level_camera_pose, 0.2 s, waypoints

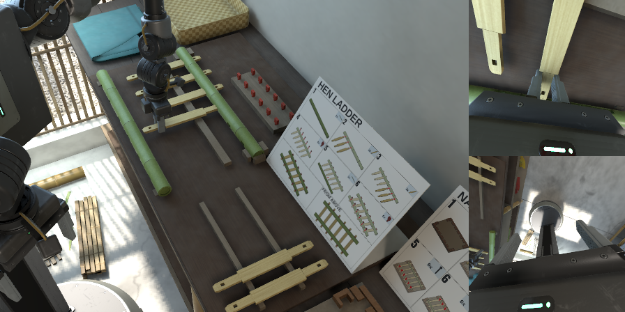R -295 669 388, 0 100 0, -48 0 -88, 110. L -227 1055 1089, -3 100 -1, 46 0 -89, 19. Base. Camera 1092, 0 74 67, 100 0 0
R426667347500600500452500412110 L443764522497600499546500411019 B500500500

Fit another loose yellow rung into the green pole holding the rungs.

L448765525500600500546500411000
